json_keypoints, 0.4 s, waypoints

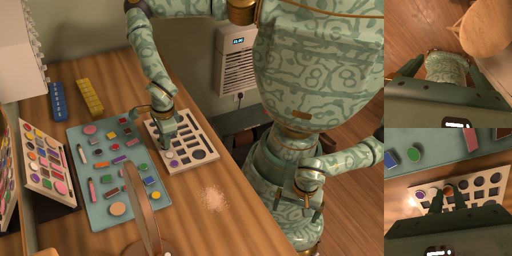R 345 -382 840, 0 0 -100, -71 -71 1, 25. L 346 59 686, 0 0 -100, 0 -100 0, 110. Base. Camera 1029 -32 1651, -67 -25 -70, -36 93 1
{"right": {"points": [345.9, -381.0, 959.5, 361.3, -365.6, 839.4, 329.6, -397.4, 839.7]}, "left": {"points": [345.9, 59.3, 806.5, 345.8, -5.6, 686.4, 345.7, 124.4, 686.5]}, "base": [0.0, 0.0, 0.000]}

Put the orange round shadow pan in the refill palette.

{"right": {"points": [343.7, -381.4, 956.0, 358.3, -366.6, 835.9, 328.1, -396.9, 836.1]}, "left": {"points": [345.9, 59.2, 806.5, 345.8, -5.7, 686.4, 345.8, 124.3, 686.5]}, "base": [0.0, -0.2, 0.001]}
